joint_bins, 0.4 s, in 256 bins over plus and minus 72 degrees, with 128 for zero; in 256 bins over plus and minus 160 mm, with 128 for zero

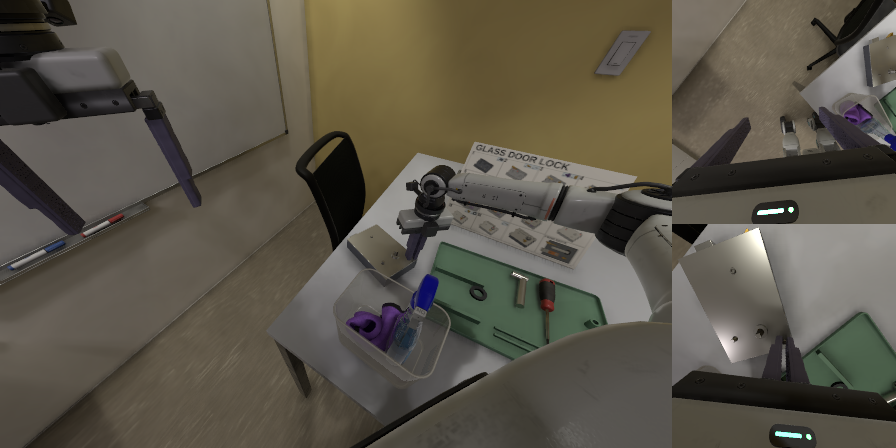R joints 65 65 -79 89 -100 78 38, 460 -415 60, 0 1 -100, -25 -97 0, 7. L joints 128 25 -105 83 -57 97 -125, 464 121 407, 0 0 -100, 0 -100 0, 128. Torso joints 371. Base. Head -23 43. Camera 146 -32 595, 67 -29 -68, -39 -92 0

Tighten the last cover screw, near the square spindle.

124 127 133 127 126 130 211 0 128 128 128 128 128 128 128 255 128 128 128 128 128 128
